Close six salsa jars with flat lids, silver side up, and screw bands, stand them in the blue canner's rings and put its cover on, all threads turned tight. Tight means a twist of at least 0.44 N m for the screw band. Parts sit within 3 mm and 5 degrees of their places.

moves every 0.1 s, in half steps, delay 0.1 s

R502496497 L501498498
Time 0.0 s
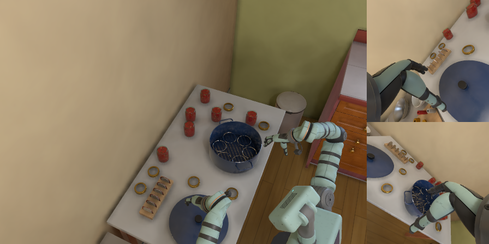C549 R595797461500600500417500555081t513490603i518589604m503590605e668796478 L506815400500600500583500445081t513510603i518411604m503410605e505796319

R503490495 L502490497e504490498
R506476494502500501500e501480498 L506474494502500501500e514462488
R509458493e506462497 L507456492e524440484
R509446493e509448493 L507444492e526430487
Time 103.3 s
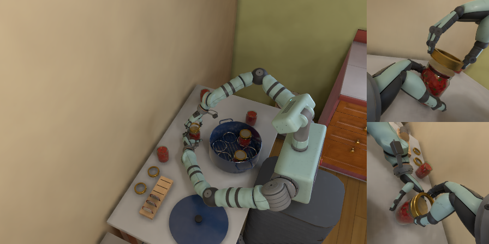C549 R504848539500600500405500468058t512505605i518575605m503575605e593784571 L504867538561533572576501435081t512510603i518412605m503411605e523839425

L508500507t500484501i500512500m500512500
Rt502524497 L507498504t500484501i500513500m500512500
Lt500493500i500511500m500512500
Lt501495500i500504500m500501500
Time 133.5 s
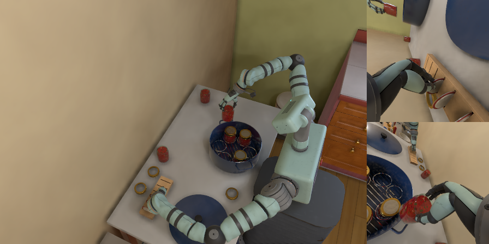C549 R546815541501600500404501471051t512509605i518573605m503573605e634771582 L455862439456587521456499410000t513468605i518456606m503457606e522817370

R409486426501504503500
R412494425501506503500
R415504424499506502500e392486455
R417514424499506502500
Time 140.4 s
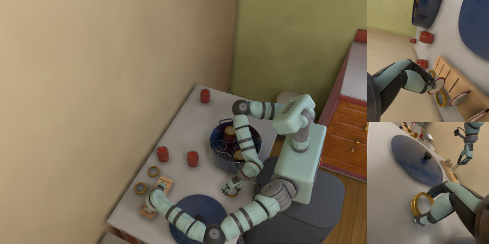C549 R550867448500600499403500477058t513505605i518575606m503576605e563788518 L456849441460588526457507410000t514468605i518456606m503458606e521811369

R491400539496506500500 L568462577535498467500
R485402556496508500500 L577470587532498470500e502538508
R480414574497508498500 L581476592528498472500e502540513
R475426585497506498500 L580480593526498476500e500536516
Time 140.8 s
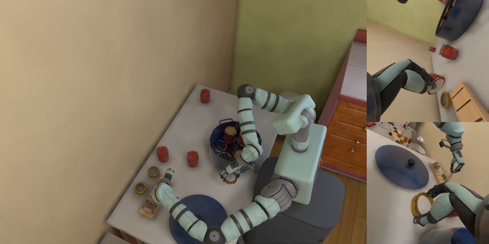C549 R547846458500600496402500482058t513505605i518575606m503575605e569773530 L471842459480586547464538415000t514468605i518456606m503458606e522816369

R472440595497506501500 L580484593526498476500e497534521
R471454601498508499500 L581490592524498475500e495538527
R468466606498508499500 L578494588525498473500e499546534
R467474608500506500500 L572498582526498471500t499493498i499504499e503554539
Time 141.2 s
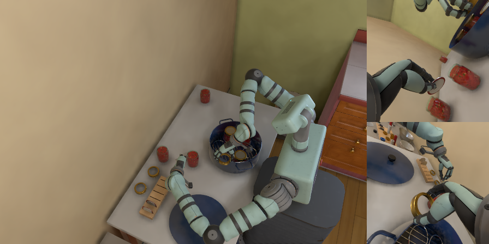C549 R539834482501600493401500488058t513505605i518575606m503575605e585768556 L490839482496577564477562425000t514468605i518456606m503458606e522825375

R467480608502506501500 L560506568524498470500e507560539
R467482608502506501500 L547514551522500474500e512562535
R468484609503506499500 L528518531515500483500e513550526
R468484609503506499500 L515518514507500492500e511532516
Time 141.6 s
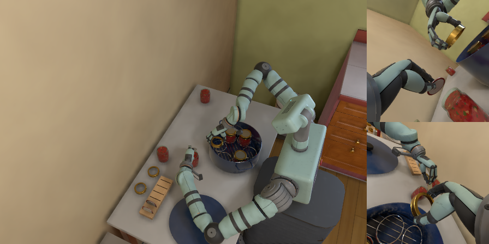C549 R531830506501600494400500492058t513505605i518575606m503575605e598771569 L501842494509566575490575435000t513468605i517456606m503458606e524837381

R467484608503506502500 L507510504
R468482606504508500500
R470482603504508500500
R469480596506508501500
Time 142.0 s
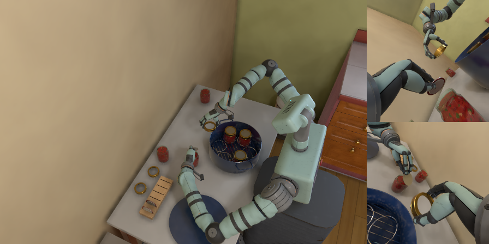C549 R524827527501600495400501496058t513505605i518575606m503575605e605773575 L501844495510565576491576436000t513468605i517456606m503458606e524839382

R476482581506506501500
R482484562506506501500
R487486541
R494488526
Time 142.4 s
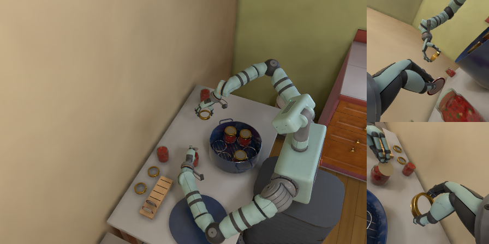C549 R518824544500600499400500501058t513505605i518575606m503575605e609775577 L501844495510565576491576436000t513468605i517456606m503458606e524839382

R498492511502502501500
hold
hold
hold
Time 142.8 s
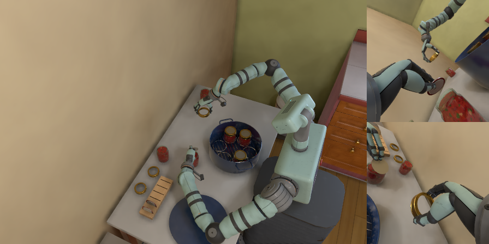C549 R518823545500600500400500502058t513505605i518575606m503575605e609775577 L501844495510565576491576436000t513468605i517456606m503458606e524839382

hold
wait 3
L502502492502510513500e509524512
Re496494495 L500508484505520524500e514534520
L501512487504514516500
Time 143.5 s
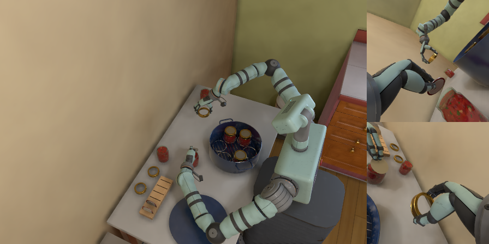C549 R518823545500600500400500502058t513505605i518575606m503575605e609774577 L501845493510564576479576438000t513468605i517456606m503458606e526842384

L501508494
Ri498484499m501491499 L503508495
L503506495
L502502497t498493497m500502498
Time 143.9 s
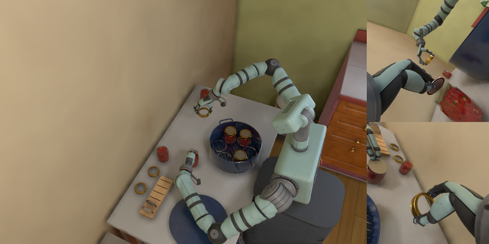C549 R518823545500600500400500502058t513505605i517575606m503575605e609774577 L501847492509564576477576439000t513468605i517456606m503458606e527844384

hold
hold
hold
R501488494500482500500 L501498498497500501500t500495499i500503499
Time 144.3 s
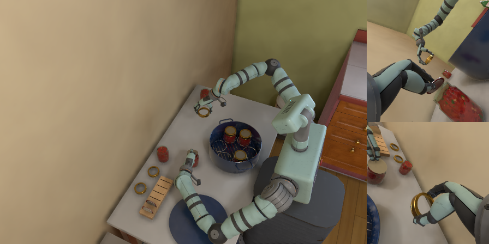C549 R518823545500600500400500502058t513505605i517575606m503575605e609774577 L501848492510564576477576439000t512468604i517456606m503457605e527844384

R498482487500464500500 L501500498495500501500t500498500i500501500m500501500
R494486475500450500500 L503500499495500501500t500501500i500499500m500499500
R488494461500438500500 L503500499492500502500i500498500
R482502448500432500500 L500498500489500503500t500502500i500497500m500498500
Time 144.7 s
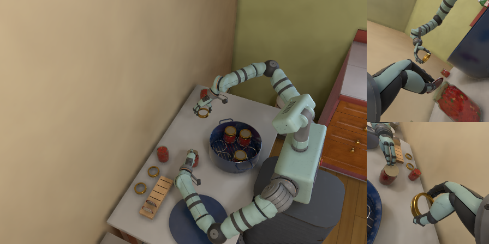C549 R516821540500600500406500466058t513505605i517575606m503575605e606778577 L501848492509568573476573436001t512470605i517457606m503456605e526842383

R479510437500432500500 L500498500487500502500t500502499i500493501m500497500
R476520426499432502500 L503498499485500503500t500505499i500489500m500493500
R473526419499432502500 L504496498483500502500t500511500i500483500m500488500
R472532414500434500500 L502494492483500502500t500514500i500484499m500485500
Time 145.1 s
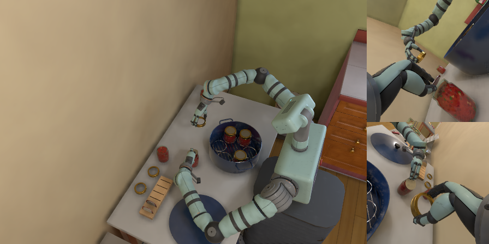C549 R510825525500600500435500424058t513505605i517575606m503575605e591788570 L501849491508576565475565428015t512476604i517448606m503449605e523836383

R473536412502434501500 L499492486486500501500t500516500i500483499m500484500
R474538418501432503500 L495488469492500502500t500517500i501484499m500482500
R476540426499434502500 L492484451497500501500t500518500i501483500m501481500
R480542435499434502500 L485478424494492499500t500518499i500483500m501481500
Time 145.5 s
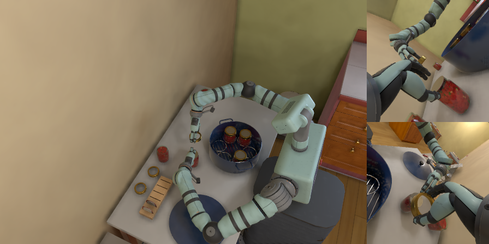C549 R504835507501600499481500402058t513505605i517575606m503575605e575797553 L499847485507580560475559423057t512496605i518426606m503427606e522831377

R483544446502436501500e438544380 L480476404487482495500t501515499i500485499m500483500e520446423
R490542462502446501500e451538378 L481480410475466488500i500491498
R495542476502456501500e467518383 L485490431464454481500m500495499
R502534492502474501500e481506414 L491502467461448475500t500501500
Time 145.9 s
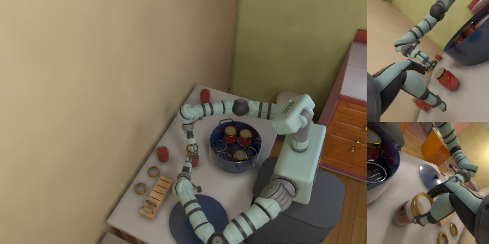C549 R501845497500600499523499403058t513505605i517575606m503575605e564804528 L495844465502589546500546411081t513510603i518412605m503411606e526813361

R506524501502490501500 L497516501467446469500
R506510506 L502530536477446461500
R505502503502500501500 L507542562488448453500
L508544570502450450500
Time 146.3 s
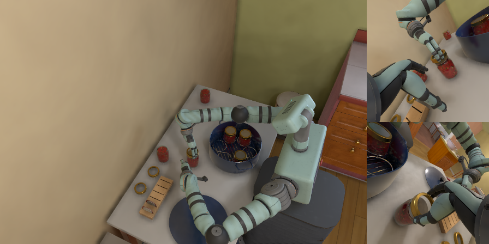C549 R501848497500600500528500404058t513505605i517575606m503575605e564805524 L494850469511594532540525412081t513511603i518412605m503410605e523802365

L510544566514454448500
L513542556526458448500
L513536549534460450500
L512532542540462452500
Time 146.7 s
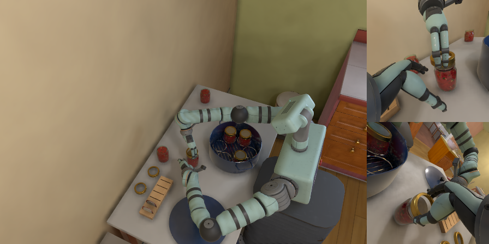C549 R500848497500600500528500404058t513505605i517575606m503575605e563805523 L497860484534577554576511436081t513511603i518412605m504410605e518814375

L511530537543464454500
L513526533540468459500
L514522531535472467500
L515518530522482483500
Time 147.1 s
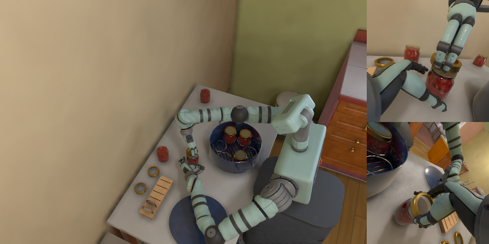C549 R500848497500600500528500404058t513505605i517575606m503575605e563805523 L499865493537545581591501458081t513511603i518412605m504410605e526839377

L514514527
L510508518
L504500505500500500500
L503498499
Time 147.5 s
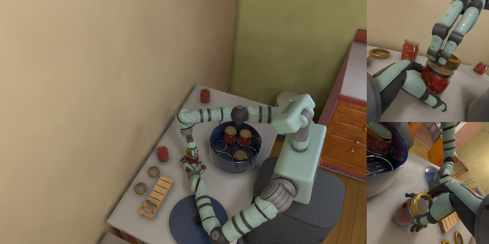C549 R500848497500600500528500404058t513505605i517575606m503575605e563805523 L500867496536542584592500460081t513511603i518412605m504410605e530846380

hold
hold
hold
L503496502
L505496503
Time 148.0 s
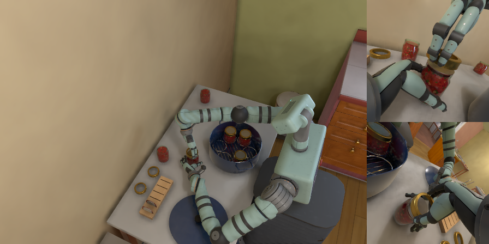C549 R500848497500600500528500404058t513505605i517575606m503575605e563805523 L501867496536542584592500460081t513511603i518412605m504410605e530846380

Rt500524497i500484499
hold
hold
hold
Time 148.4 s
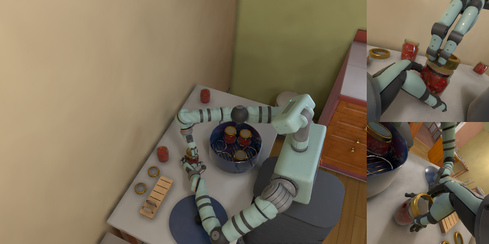C549 R500848497500600500528500404058t512505605i518575606m504575605e563805523 L501867496536542584592500460081t513511603i518412605m504410605e530846381

hold
Le478470501
Le467450501
Le468450502
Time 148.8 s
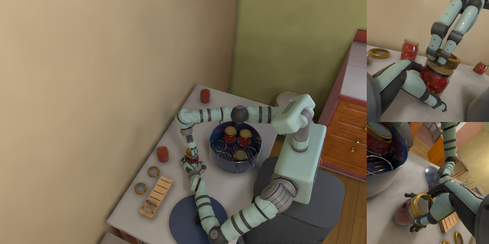C549 R500848497500600500528500404058t512505605i518575606m504575605e563805523 L501867496536541584592500461081t513511603i518412605m504410605e526841380

Le474456505
Le477462507
Le481464509
Rt502525497 Le482466510
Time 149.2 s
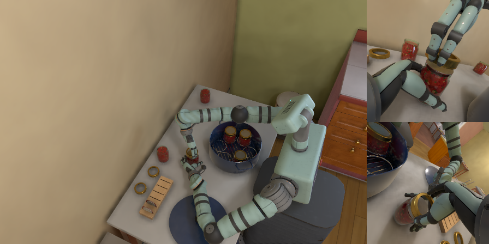C549 R500848497500600500528500404058t512505605i518575606m504575605e563805523 L501867496536541584592500460081t513511603i518412605m504410605e523835381

Le482468510
hold
hold
Le496492507
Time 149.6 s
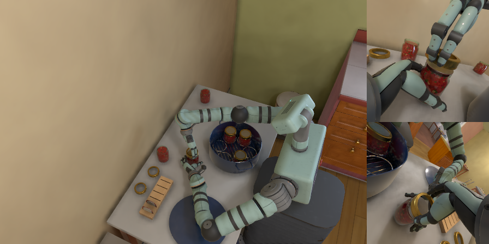C549 R500848497500600500528500404058t512505605i518575606m504575605e563805523 L501867496536542584592500460081t513511603i518412605m504410605e520829382

hold
Rt503524497
hold
hold
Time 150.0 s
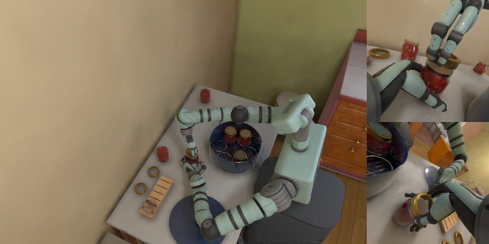C549 R500848497500600500528500404058t513505605i518575605m504575605e563805523 L501867496536542584592500460081t513511603i518412605m504410605e519828382

hold
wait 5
Lt500497501i500501500m500501500
L504498505t500490501i500506500m500507500
L504500509t500484501i500511500m500512500
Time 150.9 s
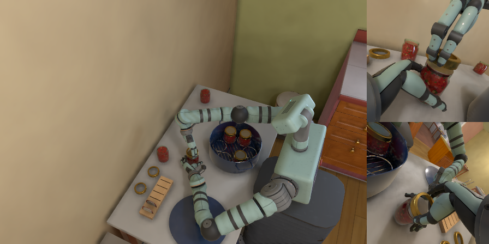C549 R500848497500600500528500404058t514505605i518575605m504575605e563805523 L501867496536542584592500460081t513509604i518414605m504411605e519828382

Li500510499m500513500
Lt500490500i500510500m500512501
Lt500497500i500502500m500499500
Lt500487500i500506501m500501500
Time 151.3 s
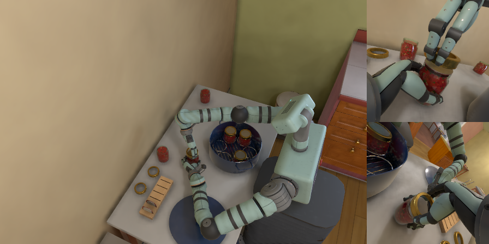C549 R500848497500600500528500404058t514505605i518575605m504575605e563805523 L501868498536542584592500460062t513498604i518424605m504423606e519828383

Lt501476499i500512501m500504500
Lt501476499i500514501m500507500
Lt501475497i499518499m500511499
Li499519499
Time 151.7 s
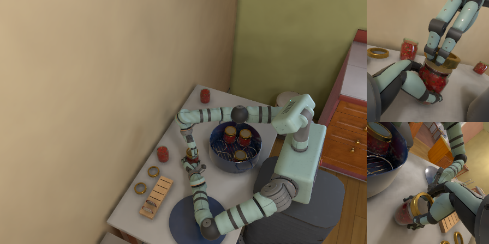C549 R500848497500600500528500404058t514505605i518575605m504575605e563805523 L501868497536541584592500460060t513495605i518423606m504421605e519828383

R508498502499500506500
R516504505498500520500 Lt501474497i500517499
R522508506496500526500 L503498502
R518508506497500524500
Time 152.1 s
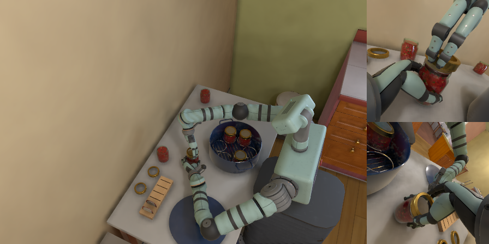C549 R502850498489599499528502404058t514505605i518575605m504575605e568811537 L501868497536541584592500460059t513496605i518425605m503423605e519828383

R508506502498500515500
R500504500t500524497
R495504497499500497500
R492504498500500488500
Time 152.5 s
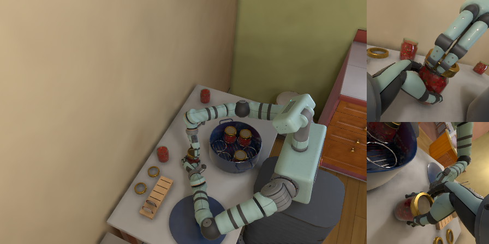C549 R502851498483599498528503404058t513505605i518575605m504575605e569814540 L501868498536542584592500460059t513496605i518425605m503423605e519828383

R495504501501500482500
R497502501502500480500
R500500500501500482500
R504500500500500488500
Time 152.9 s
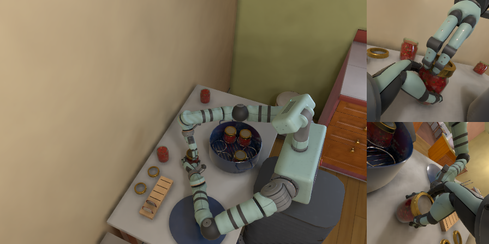C549 R500853498496600499528500404058t513505605i518575605m504575605e566810530 L501868498536542584592500460059t513496605i518425605m504423605e519828383

R509500501501500494500
R508498502
hold
hold
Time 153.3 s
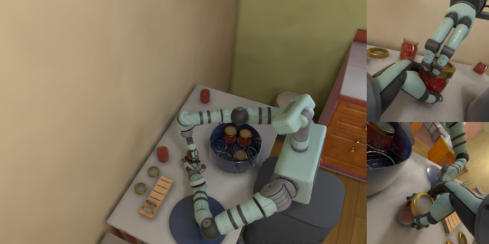C549 R501853498500600499528499404058t514505605i518575605m504576605e564807522 L501868498536542584592500460059t513495605i518425605m504423605e519828383

hold
R504496500502514501500
R506496501502534501500
R508496502499566502500
R508496502499594502500
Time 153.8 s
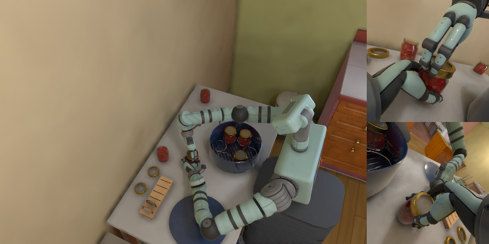C549 R501853497500600501510501401058t513505605i518575605m504576605e568813538 L501868497536541584592500460059t513495605i518425605m504423605e519828383

R508496502499606502500
R504496500499608502500
R504496498497608501500
R504496498497608501500
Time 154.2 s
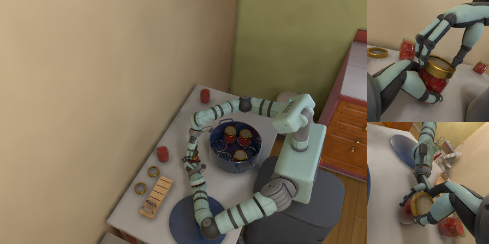C549 R501853498500600501445501417058t513505605i518575605m504576605e576815553 L501868498536542583592500460059t513495605i518425605m504423605e519828383

R504496498499608502500
R503496499500608500500
R503496499498608499500
R503496499497608501500e462464445
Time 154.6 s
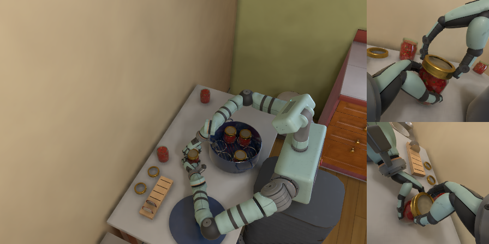C549 R501854497500600500400500493058t513505605i518575605m504576605e575806553 L501868498536541583592500460059t513496605i518425605m504423605e519828383

R501496498500608500500
R503496499500608500500
R503496499500608500500
R502496501500600500500t502524497i498484499
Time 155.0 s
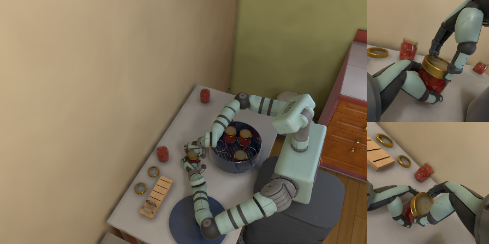C549 R501854497500600499426500568058t513505605i518575605m504576605e566798535 L501868498536541583592500460059t513496605i518425605m504423605e519828383

R502496501500562500500
R503494502500522500500
R505494503
hold
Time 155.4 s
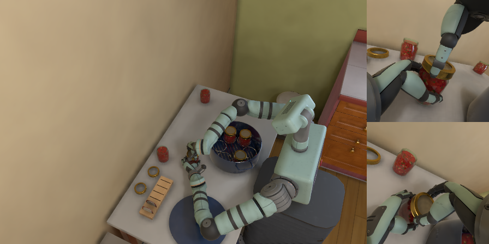C549 R501854497500600500457500590058t514505605i518575605m504575605e564796528 L501868497536541583592500460059t513496605i518425605m504423605e519828383

Rt501518499i499488500m500494500
R503496499500498500500t500506500i500496500m500498500
R504496500500496500500t500499500i500501500m500501500
R504496500500494500500t500499500i500501500m500501500
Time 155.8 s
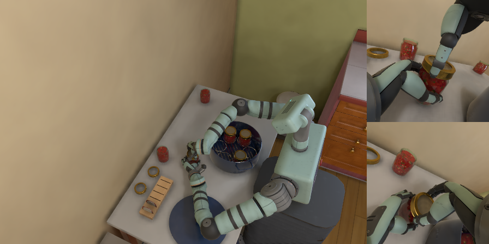C549 R501854497500600500456500590060t514504605i518576605m504576605e564797528 L501868497536542583592500460059t513496605i518425605m504423605e519828383

R503496502500490500500t499499500i500502500m500502500
R503496502500480500500t499498500i500502500m500502500
R504496500499464502500t499494500i500505500m500506500
R504496500500436500500t499492500i500507500m500507500
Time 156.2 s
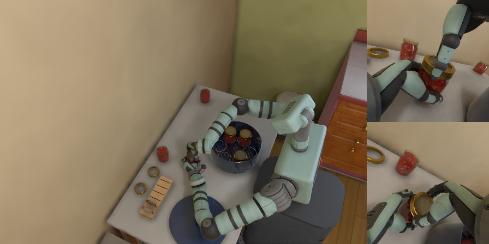C549 R501854497500600500445500584065t514501605i518579605m504578605e565798533 L501868497536542584592500460059t513496605i518425605m504423605e519828383

R505498503500410500500t499494500i500504500m500504500
R505498503498398499500t500498500
R503496502498394499500e541532577
R503498502499394502500t500501500
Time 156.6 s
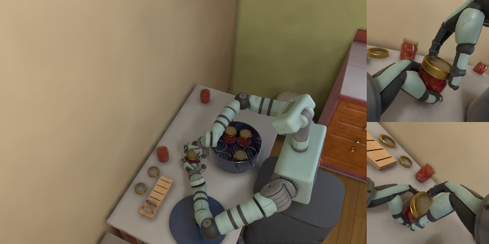C549 R501854497501600500405501531077t513494605i518584605m504584605e573804550 L501868498536542584592500460059t513496605i518425605m504423605e519828383

R503498502499394502500
R503496502499394502500
R503496502497396501500
R501498503498396499500
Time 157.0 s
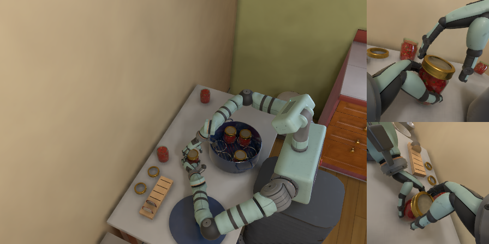C549 R502854497500600501412500453076t513495605i518584605m504584605e578810557 L501868498536542584592500460059t513496605i518425605m504423605e519828383

R499498502498394499500
R502496501499394502500
R503496499499396502500
R503496499499412502500
